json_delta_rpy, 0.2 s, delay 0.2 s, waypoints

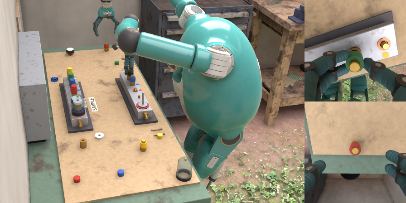R 452 -549 120, 0 0 -100, 97 25 0, 90, tips 0 -54 146, 12 53 147, -12 53 147. L 343 -117 103, 0 0 -100, -18 -98 0, 18, tips 0 19 145, 12 -17 146, -12 -15 146. Base. Camera 444 1580 973, -11 -85 -52, -99 10 5

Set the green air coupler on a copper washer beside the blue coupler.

{"right": {"position": {"x": 0.5, "y": 0.2, "z": -0.1}, "rotation": {"roll": 0.0, "pitch": -0.1, "yaw": -0.5}, "thumb": {"thumb_x": 0.0, "thumb_y": -0.4, "thumb_z": 0.3}, "index": {"index_x": 0.0, "index_y": -0.1, "index_z": 0.1}, "middle": {"middle_x": 0.0, "middle_y": -0.1, "middle_z": 0.1}}, "left": {"position": {"x": 1.2, "y": -0.3, "z": 0.1}, "rotation": {"roll": 0.0, "pitch": 0.1, "yaw": -55.0}, "grip": 0.02, "thumb": {"thumb_x": 0.0, "thumb_y": -13.7, "thumb_z": -5.0}, "index": {"index_x": 0.0, "index_y": 10.9, "index_z": -3.9}, "middle": {"middle_x": 0.0, "middle_y": 9.8, "middle_z": -3.8}}, "base": {"forward": -0.4, "left": -0.2, "turn_left": 0.0}}
